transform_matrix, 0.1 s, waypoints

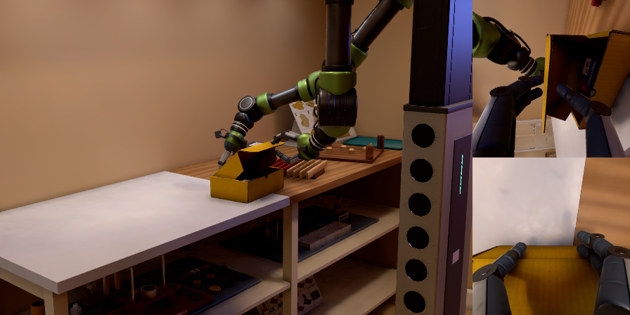R 635 34 67, 28 2 -96, 19 -98 3, 79, tips 0 -49 146, 12 48 146, -12 48 147. L 444 -5 167, 99 8 -14, -14 -1 -99, 20, tips 0 17 144, 12 -20 147, -12 -21 147. Base. Camera -747 1604 563, 64 -74 -21, -76 -65 -1
right matrix: 0.942 0.193 0.276 0.635 0.194 -0.981 0.022 0.034 0.275 0.033 -0.961 0.067; gripper: 0.079; thumb: 0.000 -0.049 0.146; index: 0.012 0.048 0.146; middle: -0.012 0.048 0.147
left matrix: 0.077 -0.135 0.988 0.444 -0.997 -0.011 0.076 -0.005 0.001 -0.991 -0.136 0.167; gripper: 0.020; thumb: 0.000 0.017 0.144; index: 0.012 -0.020 0.147; middle: -0.012 -0.021 0.147
base: 0.000 0.000 0.000

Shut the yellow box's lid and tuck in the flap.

right matrix: 0.943 0.183 0.278 0.633 0.185 -0.982 0.019 0.034 0.276 0.033 -0.960 0.064; gripper: 0.080; thumb: 0.000 -0.049 0.145
left matrix: 0.077 -0.252 0.965 0.430 -0.997 -0.020 0.074 -0.007 0.001 -0.967 -0.253 0.185; gripper: 0.032; thumb: 0.000 0.026 0.145; index: 0.012 -0.025 0.147; middle: -0.012 -0.026 0.146
base: 0.000 0.001 0.000
